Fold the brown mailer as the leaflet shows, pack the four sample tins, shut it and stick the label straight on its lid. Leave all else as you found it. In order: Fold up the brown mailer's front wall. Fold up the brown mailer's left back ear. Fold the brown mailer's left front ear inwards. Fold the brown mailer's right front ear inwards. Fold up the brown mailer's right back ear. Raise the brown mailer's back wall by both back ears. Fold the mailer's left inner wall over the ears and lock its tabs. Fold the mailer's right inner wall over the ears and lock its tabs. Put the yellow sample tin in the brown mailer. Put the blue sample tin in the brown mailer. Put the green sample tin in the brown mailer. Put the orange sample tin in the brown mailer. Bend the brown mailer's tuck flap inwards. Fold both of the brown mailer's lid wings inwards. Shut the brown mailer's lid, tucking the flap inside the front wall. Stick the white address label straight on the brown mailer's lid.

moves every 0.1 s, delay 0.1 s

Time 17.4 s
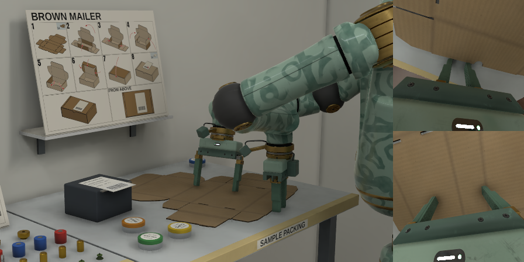C510 R515614666489597477411501546105e592553688 L552614626502600499542500591029e520541564

R501511500 L495499502506499498500
L495498502509499497500
L495498502509499497500
L495498502507501498500
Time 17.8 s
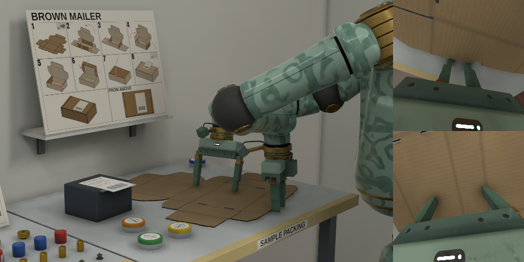C510 R515614666489597477411501546105e592552688 L552613626506600506542492590029e519542559

L494499502504504500500
L495499502501506501500
L496500501500506501500
L497498502501505500500
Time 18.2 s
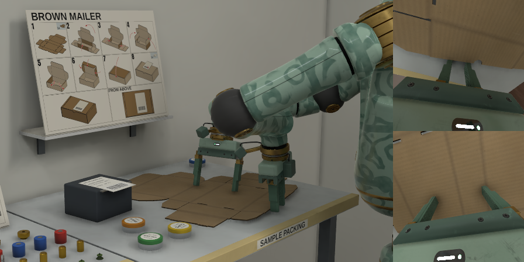C510 R515614667489597477412501547105e592552688 L551613626509599511547486587030e519543555

L496495502503502500500
L495492503504501499500
L495491503504500499500
L495492503
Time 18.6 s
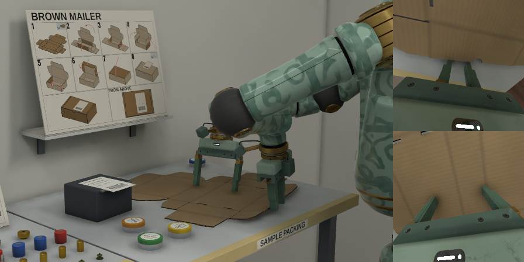C510 R515614667489597477412501547105e592552688 L551612626511599513550483585030e518543553

hold
hold
L497499503501501502500
L497499503504501508500
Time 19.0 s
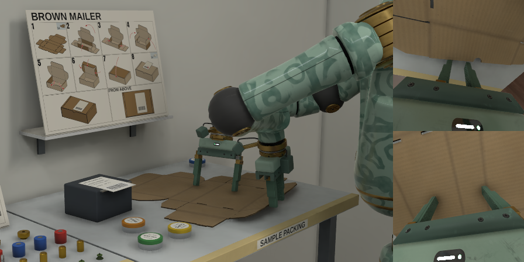C510 R515614667489597477412501547105e592552688 L551610626512598515550481585030e518542552

L497499503507500516500
L496498503509500519500
L495496504510500518500
L494494505509500517500
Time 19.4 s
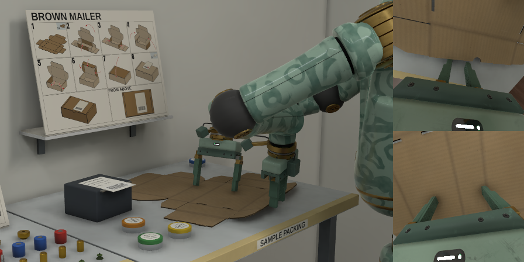C510 R515614667488597477412501547104e592552688 L550610626495597522553484583030e519544552

L492492505508500516500
L491490507507500512500
L488489508505501508500
L485488509501501501500
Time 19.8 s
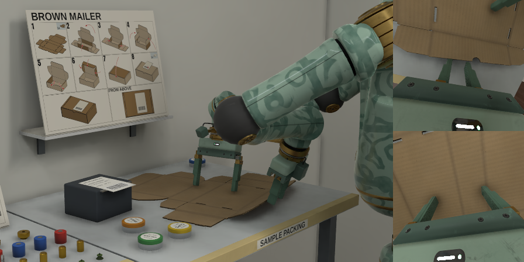C510 R514614667488597477412501547104e592552688 L549607627476591532556486582030e520546552

L483488509497500494500
L481489510492499486500
R503512500 L479489511490498481500
L478490512490497479500
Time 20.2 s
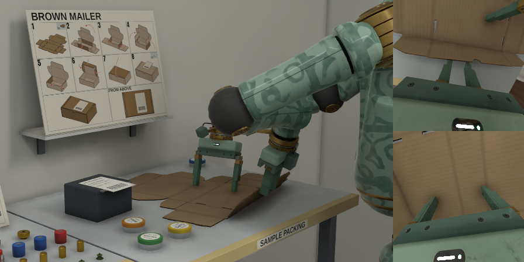C510 R514614667488597477412501547104e592552688 L544603630483595528554485583029e517541553

L477494513491496481500
L477498513495497488500
L479502512
L481506510
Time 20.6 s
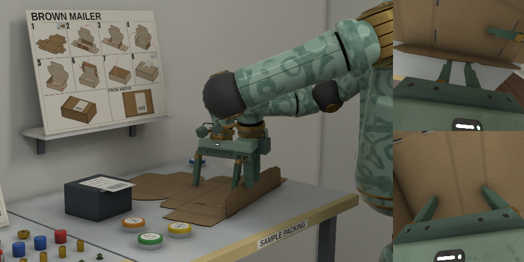C510 R514614667488597477412501547104e592552688 L535600635507598516546483587029e515535556

L483510509
R503511499 L486512507
L489513506
L491511504
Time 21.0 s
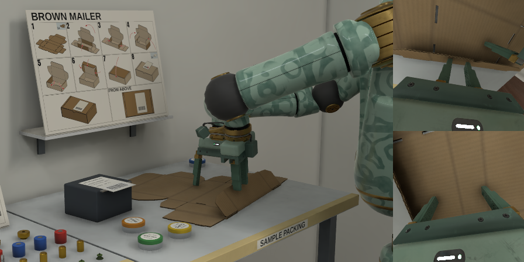C510 R514614667488597477412501547104e592552688 L529604638508598516546482587029e516536559

L492511503
R502512500
L496507501
L511494493
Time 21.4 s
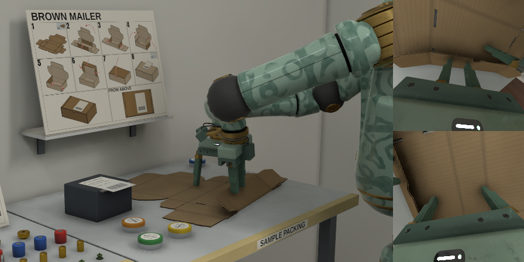C510 R515614666488597477411500546103e592552688 L528605639508598516546482587029e517537560

L526480484501501501500
L529468474502502504500
L517464469503502507492
R502511500 L487474474500502506500
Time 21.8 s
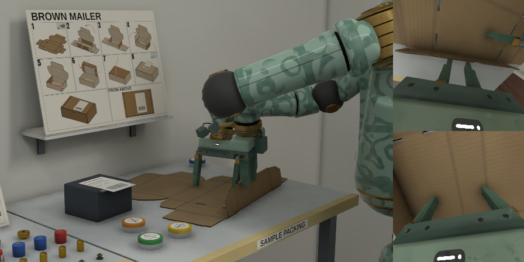C510 R515614666489597477411501546103e592552688 L536598633505598517547483586029e514533554

L460489480495502503491
L445498485493501501500
L442500487492501500494
L442501488492501500500
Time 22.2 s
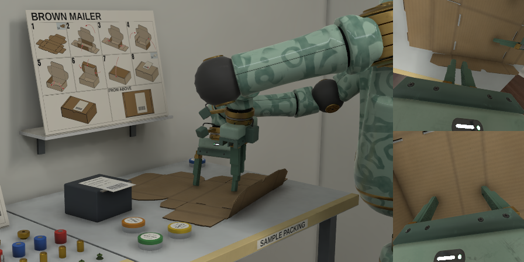C510 R515614666489597477411501546104e592552688 L523591624499599513550489586014e511527546

L443503490492501500494
L444508493493501501500
L447516498494500501500
L457530505
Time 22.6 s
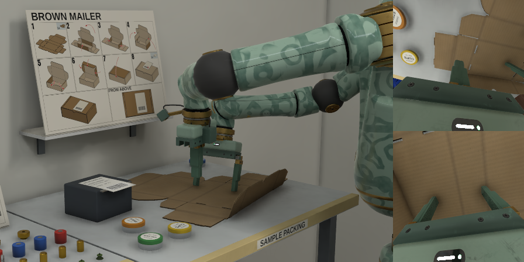C510 R515614666489597477411501546104e592552688 L498592619499600502552498586000e511524548

L469541511499500501500
L483543509
L494536504
L499521501
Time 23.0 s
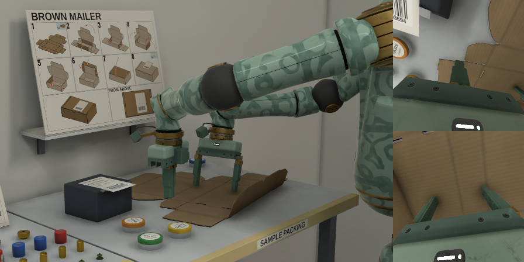C510 R515614666489597477411501546104e592552688 L484607622500600499551501586000e515532560

L500508501
hold
hold
hold
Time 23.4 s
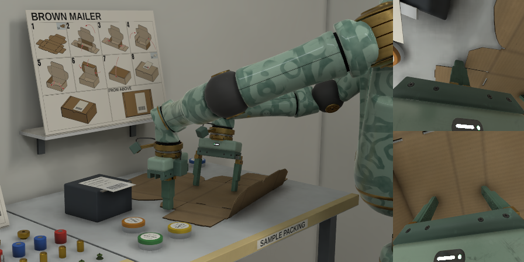C510 R515614666489597477411501546104e592552688 L484612622499600499551501586000e516535561

hold
hold
L499501501
hold
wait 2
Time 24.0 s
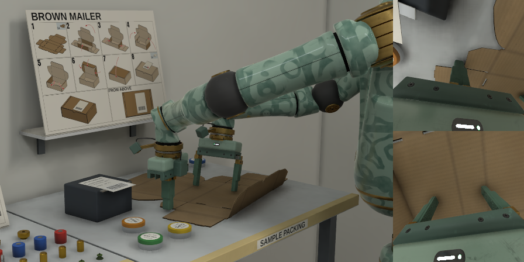C510 R515614666489597477411501546104e592552688 L484612622499600499551501586000e516535561

L499501501
L499503501
L498505502500501500500
L498506502
L498506502499501500500
